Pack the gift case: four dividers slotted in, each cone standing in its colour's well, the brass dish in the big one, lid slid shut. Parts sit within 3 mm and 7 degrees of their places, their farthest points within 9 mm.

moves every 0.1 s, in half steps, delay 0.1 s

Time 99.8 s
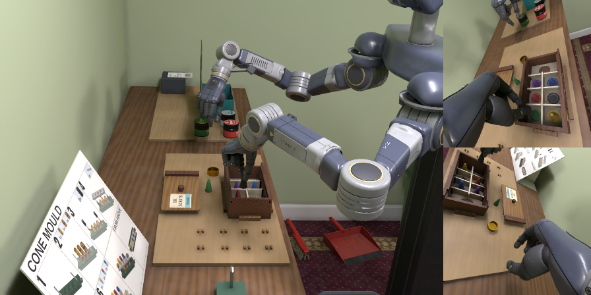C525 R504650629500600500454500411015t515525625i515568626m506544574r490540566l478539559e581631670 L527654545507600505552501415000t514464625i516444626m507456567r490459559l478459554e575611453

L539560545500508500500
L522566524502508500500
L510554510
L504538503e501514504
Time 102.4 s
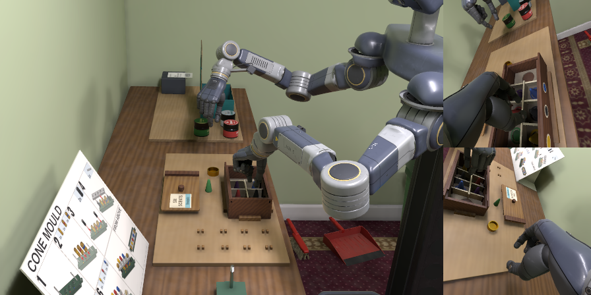C525 R504650629500600500454500411015t515525625i515568626m506544574r490540566l478539559e581631670 L532665557501600501549500413007t515469624i516438625m507456574r490459565l478459558e569616459

L424476540481484527500e441454571
L420484543481482527500l500501501
L422496544481484527500t500499500
L425508538481484527500
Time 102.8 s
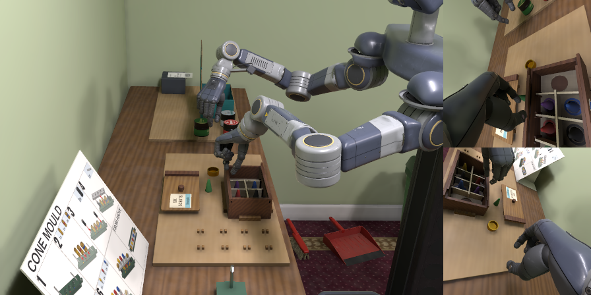C525 R504650629500600500454500411015t515525625i515568626m506544574r490540566l478539559e581631670 L514661566483598486560499420007t515469624i516438625m507456574r490460566l479461559e558607473

L440520530484486524500
L462530520489490518500e483504554
L483534507492494513500
L494528499495496507500
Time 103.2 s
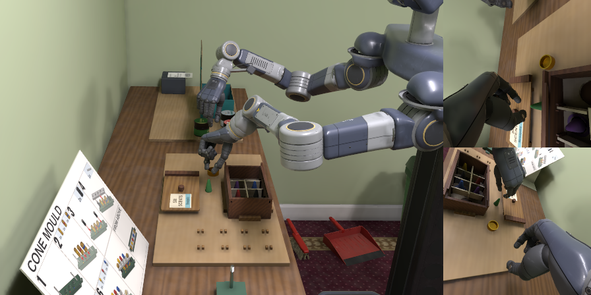C525 R504650629500600499454500411015t515525625i515568626m506544574r490540566l478539559e581631670 L502665572471592473567500425006t516468624i516438625m507456574r490460566l478461559e552607488

L502520498
L502508498500500502500
hold
hold
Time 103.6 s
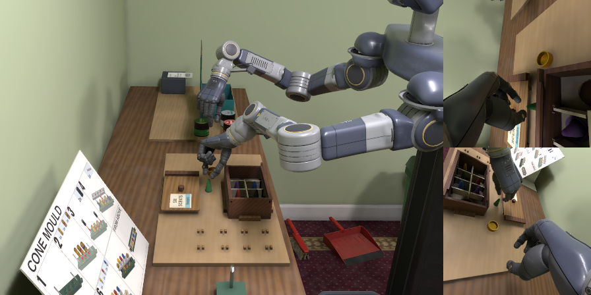C525 R504650629500600500454500411015t515525625i515568626m506544574r490540566l478539559e581631670 L502669572469591471568500426006t516468624i516438625m507456574r490460566l478461559e551609491

L502510498
L505520497
L505522497
L502518498
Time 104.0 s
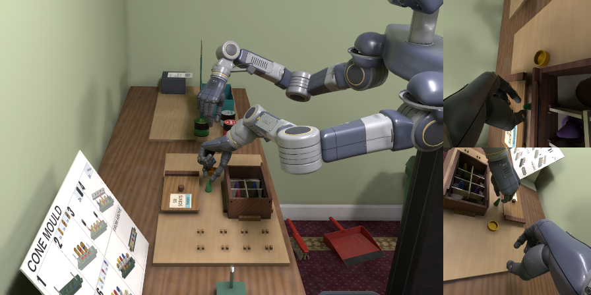C525 R504650629500600500454500411015t515525625i515568626m506544574r490540566l478539559e581631670 L502672571469591471568500426006t516468624i516438625m507456574r490460566l478461559e551610491

L500512498
L502506498
L502502498
hold
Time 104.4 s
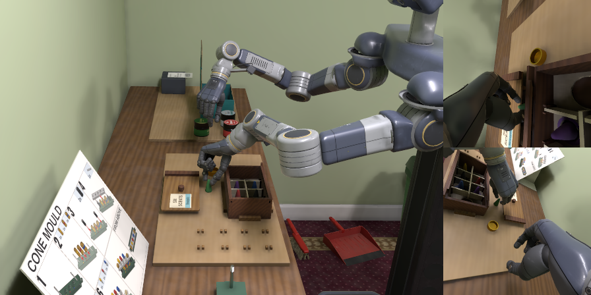C525 R504650629500600500454500411015t515525625i515568626m506544574r490540566l478539559e581631670 L502674571469591471568500426006t516468624i516438625m507456574r490460566l478461559e552612491

hold
Lt499497500i500504500
Lt499496500
Li500505500
Lt500496500i500505500
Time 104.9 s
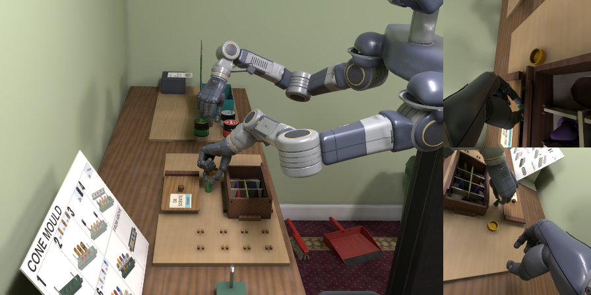C525 R504650629500600500454500411015t515525625i515568626m506544574r490540566l478539559e581631670 L502674571469591471567500426002t515466624i516441625m507456574r490460566l478461559e552612491

Lt500496500i500505500
Lt501500500i500503500
Lt501496499i501505498m500500499r500500499l501500499
Lt501495498i501506497m500500497r500500497l501500497
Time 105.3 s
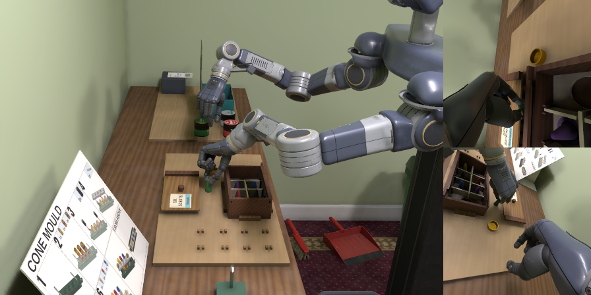C525 R504650629500600500454500411015t515525625i515568626m506544574r490540566l478539559e581631670 L502674572469591471567500426000t515465625i516444626m507456574r490460566l478461559e552612491

Lt500492498i501506498
L502492498m500500497r500500497
L502484498m500500497r500500497l500499498
L502474498t501494498i501507498m500500497
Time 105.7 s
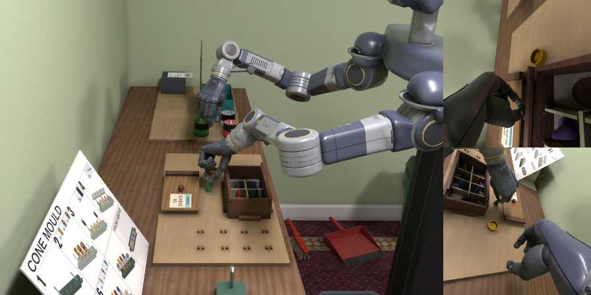C525 R504650629500600500454500411015t515525625i515568626m506544574r490540566l478539559e581631670 L502673572469591471567500426000t515463624i516444626m507456571r490460562l479461556e552612491

L502470498
L502480498m500500497r500499498l500499498e498484500
hold
L502498498
